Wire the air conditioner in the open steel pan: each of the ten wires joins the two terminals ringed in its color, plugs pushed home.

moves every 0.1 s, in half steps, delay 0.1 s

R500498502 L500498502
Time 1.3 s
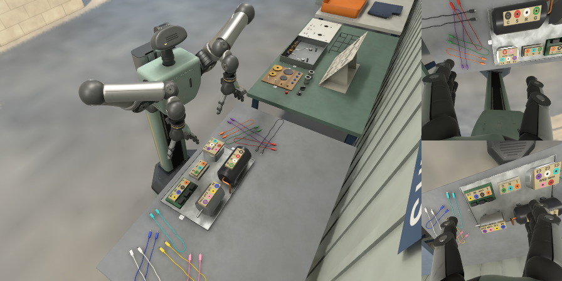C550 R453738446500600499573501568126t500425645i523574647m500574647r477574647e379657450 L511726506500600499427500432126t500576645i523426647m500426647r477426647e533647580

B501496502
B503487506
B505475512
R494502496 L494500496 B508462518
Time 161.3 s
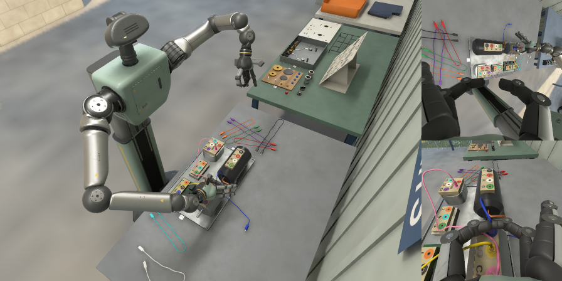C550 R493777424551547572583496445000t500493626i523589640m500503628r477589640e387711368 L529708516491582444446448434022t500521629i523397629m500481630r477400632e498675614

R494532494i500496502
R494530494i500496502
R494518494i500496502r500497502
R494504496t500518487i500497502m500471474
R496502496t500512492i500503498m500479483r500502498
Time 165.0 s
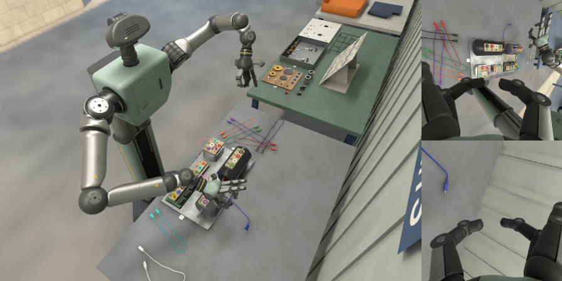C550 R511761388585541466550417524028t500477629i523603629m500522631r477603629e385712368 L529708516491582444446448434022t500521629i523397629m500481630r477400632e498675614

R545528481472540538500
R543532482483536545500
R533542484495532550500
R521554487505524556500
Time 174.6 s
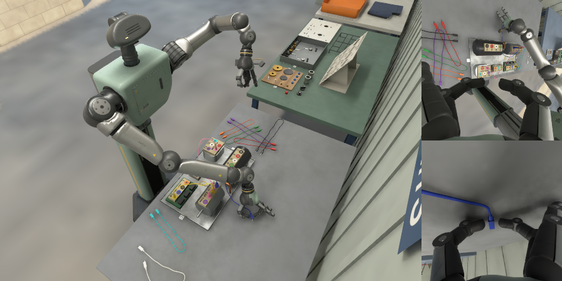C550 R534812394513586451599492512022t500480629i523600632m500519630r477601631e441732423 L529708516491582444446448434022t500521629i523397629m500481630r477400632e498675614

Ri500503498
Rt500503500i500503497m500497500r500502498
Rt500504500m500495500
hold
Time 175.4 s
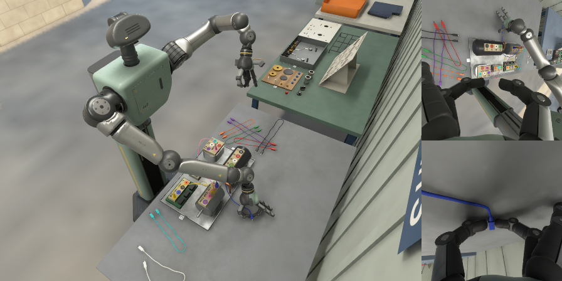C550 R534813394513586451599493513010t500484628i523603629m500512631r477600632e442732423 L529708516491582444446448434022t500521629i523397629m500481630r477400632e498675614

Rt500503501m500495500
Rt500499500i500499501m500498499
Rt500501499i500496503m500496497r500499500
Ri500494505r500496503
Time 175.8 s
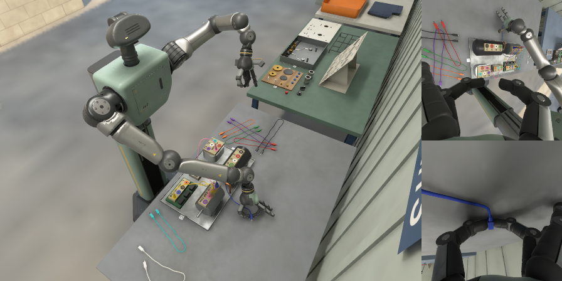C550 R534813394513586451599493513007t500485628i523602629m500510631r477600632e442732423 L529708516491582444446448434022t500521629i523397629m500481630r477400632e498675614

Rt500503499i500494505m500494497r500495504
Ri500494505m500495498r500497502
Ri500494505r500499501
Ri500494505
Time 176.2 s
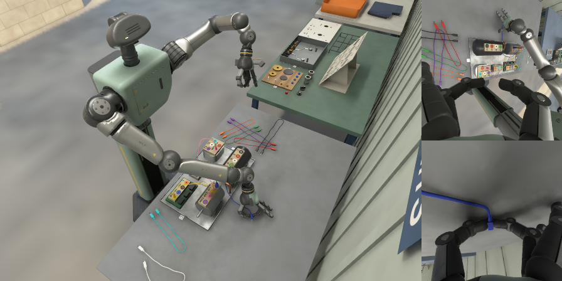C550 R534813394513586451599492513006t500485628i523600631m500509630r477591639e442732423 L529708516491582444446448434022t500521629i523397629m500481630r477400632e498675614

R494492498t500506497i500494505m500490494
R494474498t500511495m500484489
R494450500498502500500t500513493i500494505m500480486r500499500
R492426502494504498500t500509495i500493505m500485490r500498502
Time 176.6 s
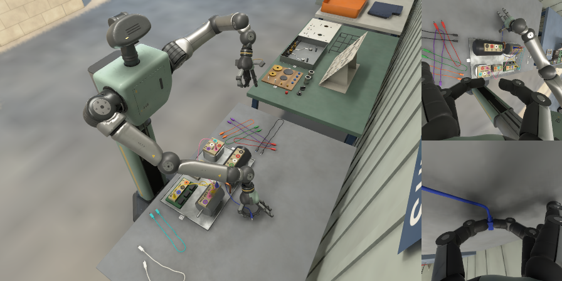C550 R534809394513586451599492513005t500486628i523595635m500508630r477592638e441733422 L530708516491582444446448434022t500521629i523397629m500481630r477400632e498675614

R490416503491504490500t500505497i500493504m500490494r500497502
R488418501491500480500t500506496i500493504m500489493r500494503
R486424501492494468500t500508496i500493504m500487492r500495503
R484430501495486456500t500509495i500493504m500485490
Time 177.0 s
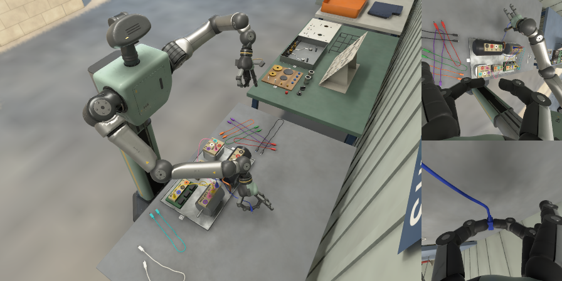C550 R532790395525580446597479514005t500486628i523587641m500508630r477586642e429739411 L529708516491582444446448434022t500521629i523397629m500481630r477400632e498675614

R484432503501480450500t500511494i500493504m500483489r500496502e411510417
R484430503507476448500t500512493m500481487e407496413
R482428505511472447500i500496501m500480486e403486419
R478426507515470451500i500498501r500497501e402482430
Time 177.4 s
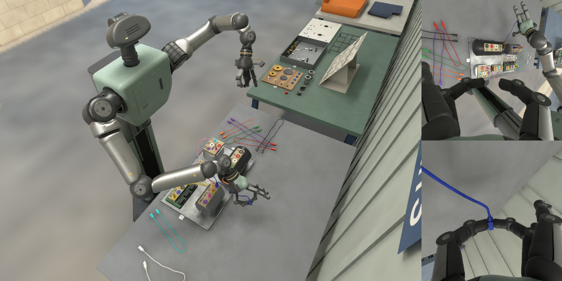C550 R530775396562566457578444527005t500486628i523580645m500508630r477582643e409739393 L529708516491582444446448434022t500521629i523397629m500481630r477400632e498675614

R473428510516470459500i500498501r500497501
R469436512516472469500
R457448514517474477500t500512492r500497501
R443468519519476485500
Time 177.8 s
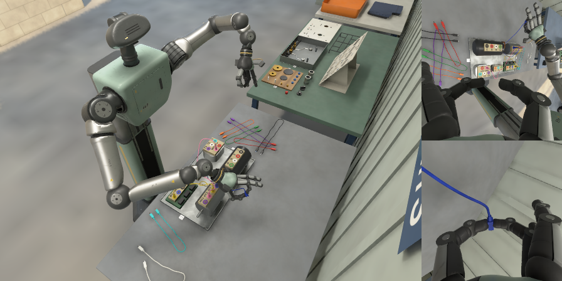C550 R525762399581553477558425532005t500486628i523578645m500508630r477579644e394737385 L529708516491582444446448434022t500521629i523397629m500481630r477400632e498675614

R424482528528476494500e420478471
R408488535538476504500e422464466
R396492538547478511500e424454468
R396496540553482517500
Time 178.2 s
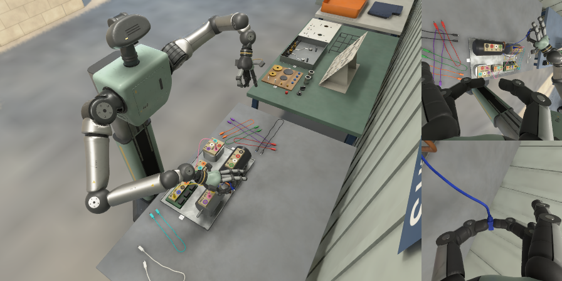C550 R508759406584554504552418523005t500486628i523578645m500508630r477577645e377732379 L529708516491582444446448434022t500521629i523397629m500481630r477400632e498676614

R402498538557488521500
R408498533557494523500
R410498533559496523500
R410500533559498521500
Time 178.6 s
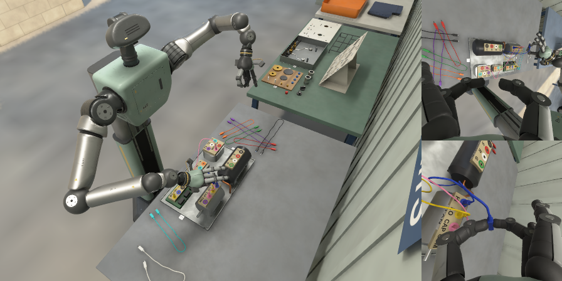C550 R484758416573558536565425490005t500486628i523578645m500508630r477577645e358721374 L529708516491582444446448434022t500521629i523397629m500481630r477400632e498675614

R408502533557500521500
R402504536557500523500
R404510536552500525500
R410518535546500529500
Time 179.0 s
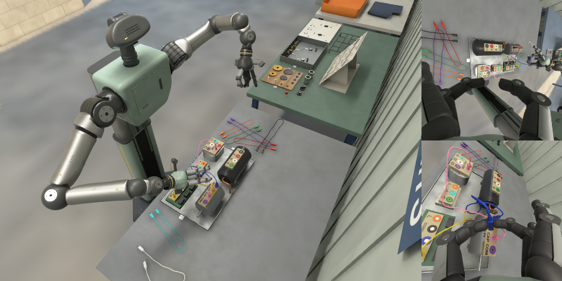C550 R463760424564551558576448462005t500486628i523578645m500508630r477577645e343711375 L529708516491582444446448434022t500521629i523397629m500481630r477400632e498675614

R422534533542502530500t500511493m500482488
R435552526536504530500t500510494i500499500m500484490
R451572519528506530500t500506496i500498500m500490494r500498501
R463590514524508533500t500505497i500499500m500491495r500499501e509536510
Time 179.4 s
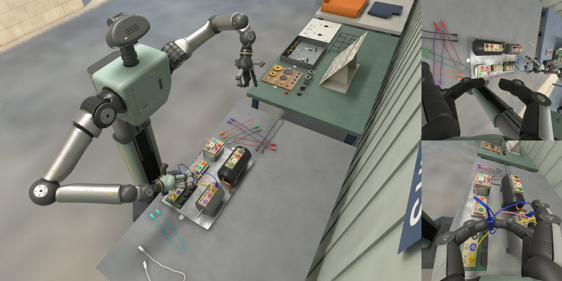C550 R449770430554547569583478449005t500486628i523576646m500508630r477577645e338709376 L529708516491582444446448434022t500521629i523397629m500481630r477400632e498675614

R473596512518508529500
R486584505509506518500i500501500r500501500
R494568502t500507496i500501500m500489494
R496550502t500506497m500491495
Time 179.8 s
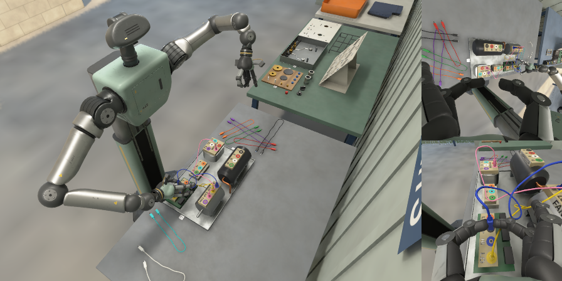C550 R446789431551548571583495444005t500486628i523577645m500508630r477577646e341718379 L529708516491582444446448434022t500521629i523397629m500481630r477400632e498675614

R498530500m500490494
R498512500500500500500
hold
hold
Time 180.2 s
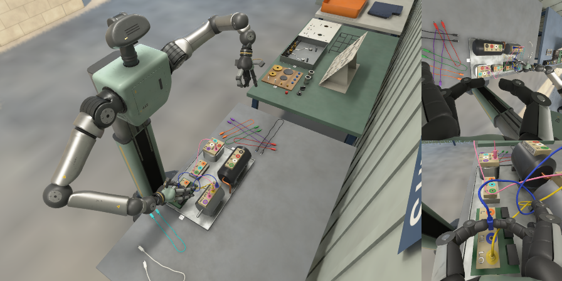C550 R445793431551548571583495444005t500486628i523577646m500508630r477577646e342721380 L529708516491582444446448434022t500521629i523397629m500481630r477400632e498675614

hold
R496502496506500498500t500508496i500501499m500488493r500501499
R491506490514500493500t500510495m500484490
R489508489516500491500t500511494m500483489
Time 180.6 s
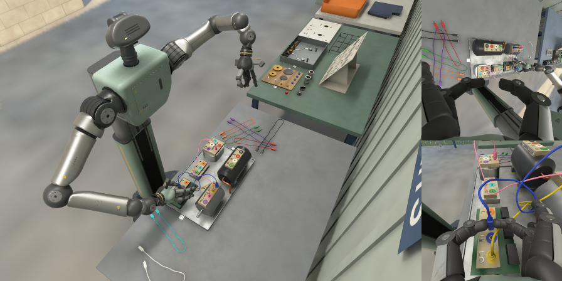C550 R445793431551546573583496444005t500486628i523577645m500508630r477578645e342721380 L529708516491582444446448434022t500521629i523397629m500481630r477400632e498675614

R489508491516500491500
R492512492512500493500
R496518496508500496500
R498516498
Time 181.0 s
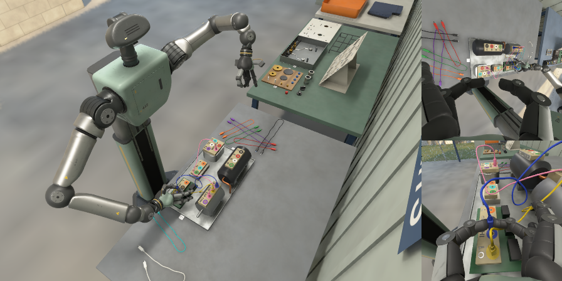C550 R444795429553535577583497444005t500486628i523578645m500508630r477578645e342724381 L529708516491582444446448434022t500521629i523397629m500481630r477400632e498675614

R498512500
R498510500
R498510502
R498512500
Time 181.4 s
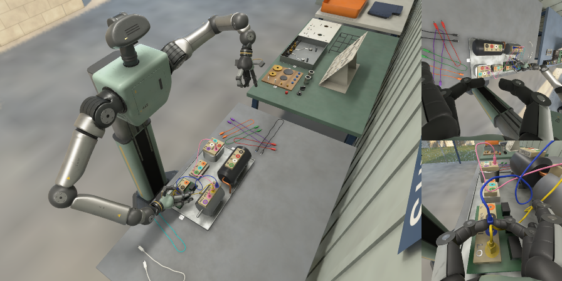C550 R444798428554534577583497444005t500486628i523578645m500508630r477578645e343726382 L529708516491582444446448434022t500521629i523397629m500481630r477400632e498675614

R498514500
R498512500t500513492m500479485r500499500
Rt500515491m500476483
Rt500517489m500473479
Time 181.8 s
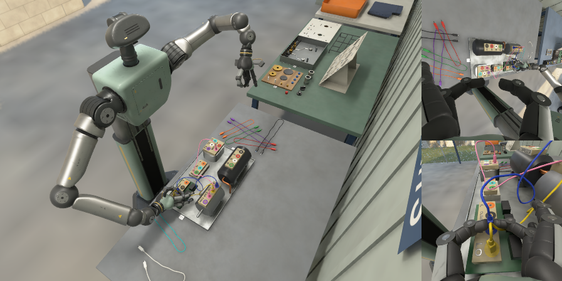C550 R444800429554534577583497444005t500486628i523578645m500508630r477577645e344727383 L529708516491582444446448434022t500521629i523397629m500481630r477400632e498675614

Rt500519487m500471476
Rt500521485m500469472
R498502500t500519487i500499501m500471476
R498496500t500518489m500473479
R502496498t500517489m500474480
R506496496t500515491m500476483r500500501
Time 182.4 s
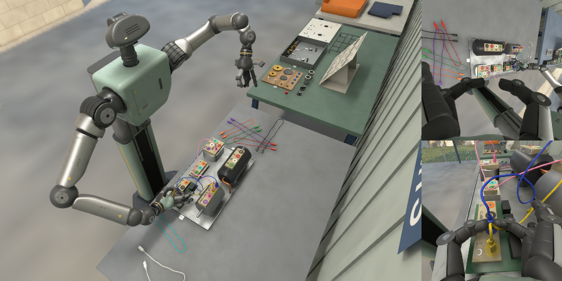C550 R444799428553535577583498444004t500487629i523578645m500508631r477577645e344727383 L529708516491582444446448434022t500521629i523397629m500481630r477400632e498675614

Rt500512493i500499500m500481487r500499501
Rt500514492m500479486r500499501
Rt500515491m500478484
Rt500515490i500501500m500477483
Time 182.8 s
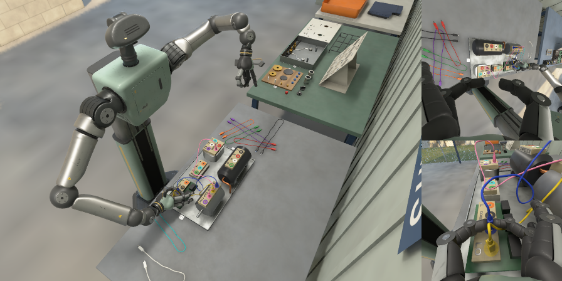C550 R444799428553534577583498444004t500486629i523576646m500508631r477577645e344727383 L529708516491582444446448434022t500521629i523397629m500481630r477400632e498675614

Rt500518488i500502499m500474479r500501499
R500500500t500523483m500468470
R496502502t500523482m500467469
R496510502r500501500
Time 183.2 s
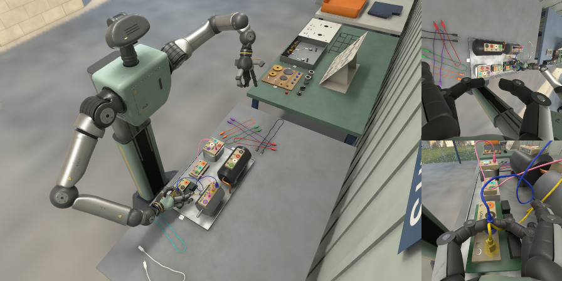C550 R444799428554534577583498444004t500486629i523578645m500508631r477577645e344727383 L529708516491582444446448434022t500521629i523397629m500481630r477400632e498675614

R498516502498500500500t500523482
R498520502496500502500
R498518500
R498516500500500500500
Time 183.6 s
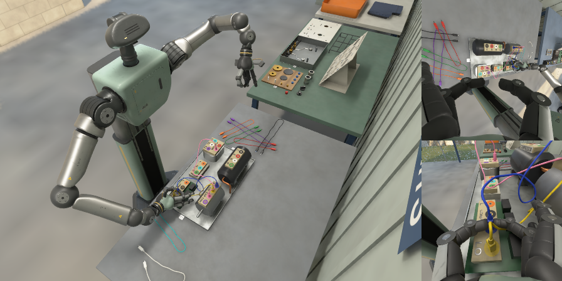C550 R444801429553535577583497444004t500487629i523578645m500508631r477578645e344727383 L529708516491582444446448434022t500521629i523397629m500481630r477400632e498675614

hold
R500516502492502506500
R500516504485502511500
R500516502492500506500
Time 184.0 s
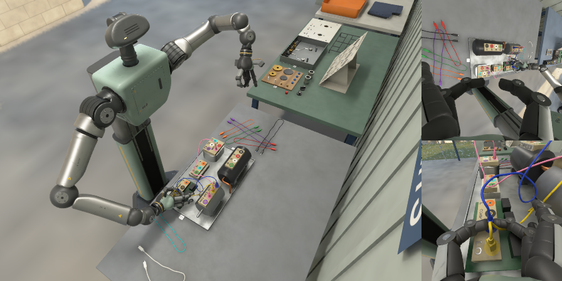C550 R444801428553538576582497444004t500487629i523578645m500508631r477578645e344727383 L529708516491582444446448434022t500521629i523397629m500481630r477400632e498675614

R498516500504500498500
hold
hold
hold
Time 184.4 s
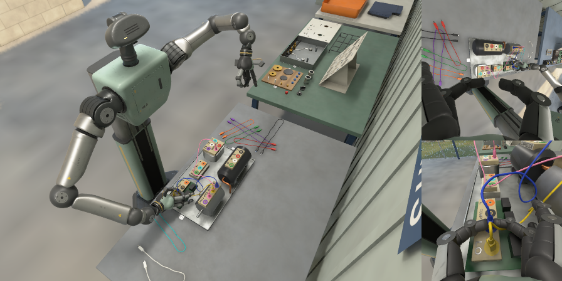C550 R444801428553538576583497444004t500487629i523578645m500508631r477578645e344727383 L529708516491582444446448434022t500521629i523397629m500481630r477400632e498675614

R498520502
R498522502
R498524502
hold
hold
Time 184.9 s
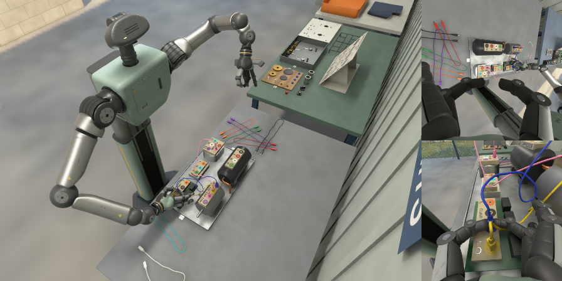C550 R444801428553537576583497444004t500487629i523578645m500508631r477578645e344727383 L529708516491582444446448434022t500521629i523397629m500481630r477400632e498675614

R498510502504500500500
R498500502506500498500t500523483
Rt500517488i500506497m500474478r500506497
R500498502t500506496i500516491m500491493r500515491
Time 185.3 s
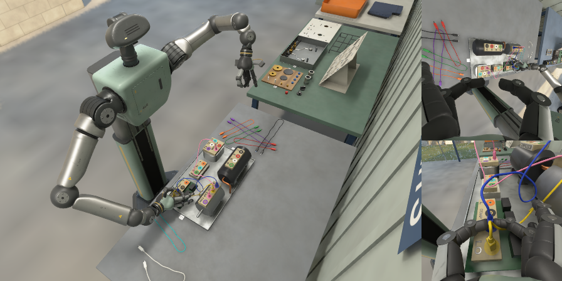C550 R444801428553535577583498444004t500487629i523578645m500508631r477578645e344728383 L529708516491582444446448434022t500521629i523397629m500481630r477400632e498675614

R500498502502500498500t500497500i500520488m500506499r500519489
Rt500495500i500517489m500508499r500516489
Ri500511491m500509500r500512491
Rt500496500r500505496
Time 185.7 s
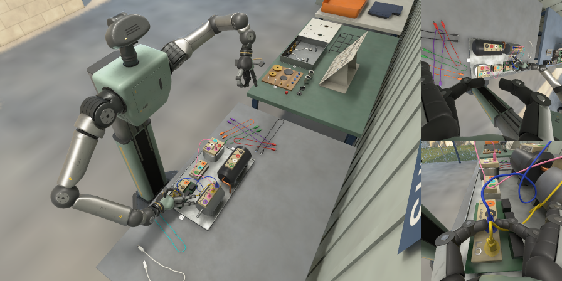C550 R444801429554534577583498444012t500484629i523599633m500513630r477597634e344728383 L529708516491582444446448434022t500521629i523397629m500481630r477400632e498675614

Rt500499500m500502500
R496496502r500503497
R498474502i500501500m500499500
R498456502
